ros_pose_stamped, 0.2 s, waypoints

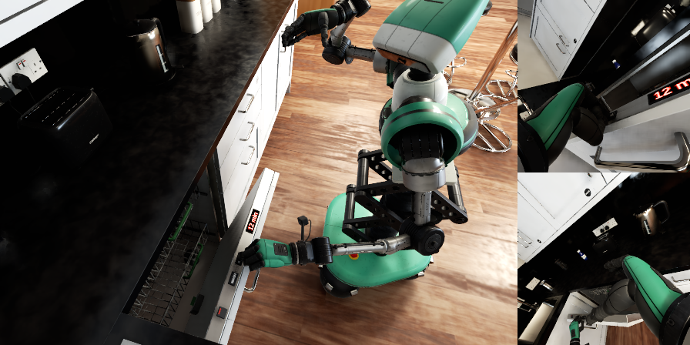R 436 54 1213, 11 94 -31, 99 -12 -3, 96, tips 15 -12 123, 21 106 124, 4 106 125, -13 107 122, -28 104 102. L 482 549 814, 75 29 -60, -56 -22 -80, 0, tips 21 -44 80, 17 -48 124, 6 -44 75, -10 -40 66, -22 -39 59. Camera 334 908 1610, 18 -64 -75, -96 -27 0
right_pose: {position: {x: 0.4364, y: 0.0540, z: 1.2134}, orientation: {x: -0.611, y: -0.531, z: -0.432, w: 0.396}}
right_gripper: {position: 0.0960}
right_thumb: {thumb_x: 0.0149, thumb_y: -0.0120, thumb_z: 0.1231}
right_index: {index_x: 0.0211, index_y: 0.1056, index_z: 0.1242}
right_middle: {middle_x: 0.0039, middle_y: 0.1063, middle_z: 0.1253}
right_ring: {ring_x: -0.0126, ring_y: 0.1067, ring_z: 0.1216}
right_little: {little_x: -0.0281, little_y: 0.1044, little_z: 0.1022}
left_pose: {position: {x: 0.4822, y: 0.5485, z: 0.8142}, orientation: {x: -0.738, y: 0.504, z: -0.252, w: 0.370}}
left_gripper: {position: 0.0000}
left_thumb: {thumb_x: 0.0211, thumb_y: -0.0439, thumb_z: 0.0803}
left_index: {index_x: 0.0172, index_y: -0.0475, index_z: 0.1244}
left_middle: {middle_x: 0.0060, middle_y: -0.0436, middle_z: 0.0747}
left_ring: {ring_x: -0.0098, ring_y: -0.0404, ring_z: 0.0663}
left_little: {little_x: -0.0223, little_y: -0.0391, little_z: 0.0594}

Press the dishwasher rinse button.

right_pose: {position: {x: 0.4369, y: 0.0546, z: 1.2131}, orientation: {x: -0.611, y: -0.531, z: -0.432, w: 0.397}}
left_pose: {position: {x: 0.4765, y: 0.5437, z: 0.8209}, orientation: {x: -0.735, y: 0.506, z: -0.256, w: 0.372}}
left_thumb: {thumb_x: 0.0211, thumb_y: -0.0439, thumb_z: 0.0801}
left_index: {index_x: 0.0171, index_y: -0.0472, index_z: 0.1246}
left_middle: {middle_x: 0.0059, middle_y: -0.0436, middle_z: 0.0748}
left_ring: {ring_x: -0.0099, ring_y: -0.0401, ring_z: 0.0663}
left_little: {little_x: -0.0223, little_y: -0.0391, little_z: 0.0593}
